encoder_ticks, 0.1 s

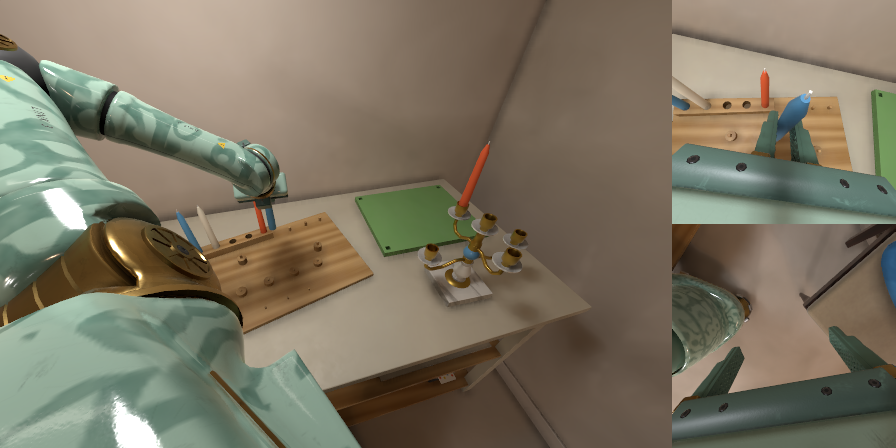R joints -2 8 25 113 139 138 72, 304 -399 771, 0 0 -100, 58 -82 0, 110. L joints 33 116 -55 132 65 -76 -46, 316 585 1020, 29 60 -74, 89 -45 -1, 17. Torso joints 345. Base. Head 50 41. Camera 118 65 1390, 48 58 -66, 77 -64 0
2022,2137,2330,3338,3625,3623,2864,110,2426,3366,1425,3555,2789,1180,1522,17,345,0,0,2048,2618,2515

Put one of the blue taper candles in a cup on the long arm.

2022,2137,2330,3337,3625,3622,2864,110,2418,3320,1552,3567,2947,1111,1440,11,346,0,0,2048,2618,2515
